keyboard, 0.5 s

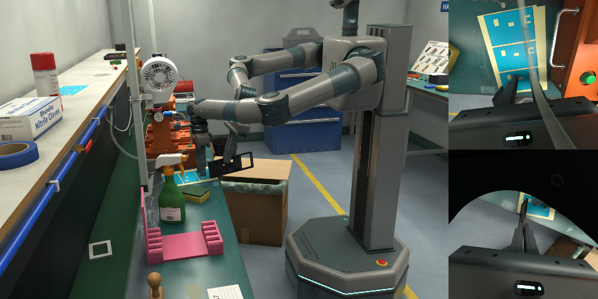R -9 559 1477, -30 95 1, -35 -13 93, 5. L -112 619 1503, 0 100 0, -32 0 95, 31. Base. Camera 632, -1 33 94, 100 3 0

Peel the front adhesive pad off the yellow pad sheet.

R> x5
